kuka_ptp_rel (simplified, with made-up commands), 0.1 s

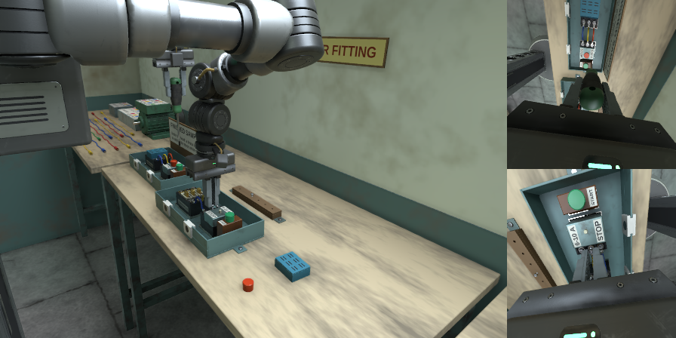R joints 89 3 -116 111 -66 -9 102, 391 -49 892, -1 0 -100, -100 -8 1, 8. L joints 130 36 -126 129 -63 18 -95, 426 259 1112, 1 1 -100, 100 -5 1, 34. Torso joints 807. Camera 73 -736 1272, 50 78 -36, 85 -53 2

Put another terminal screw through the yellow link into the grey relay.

R: PTP_REL {A1 -0.31, A2 0.08, A3 -0.18, A4 -0.25, A5 0.14, A6 -0.24, A7 -0.32}
R: GRIP(0.3)
L: PTP_REL {A1 -0.03, A2 -0.03, A3 -0.01, A4 -0.07, A5 0.00, A6 0.01, A7 -0.03}
L: GRIP(0.5)
